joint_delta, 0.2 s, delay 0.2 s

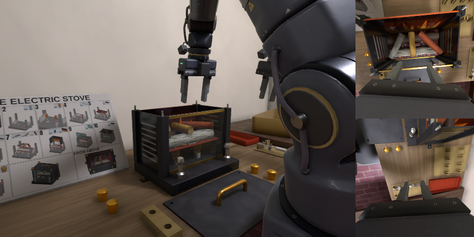R joints -18 2 -12 118 -26 53 -71, 385 -237 252, 20 0 -98, 98 -1 20, 30. L joints -22 32 11 91 -30 62 34, 484 34 256, 16 -3 -99, -18 -98 0, 65. Torso joints 489. Base. Camera -1 492 311, 77 -62 -18, -63 -78 -1

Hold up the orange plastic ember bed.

R500499500501500500500500 L485551460457481476593500 B500500500
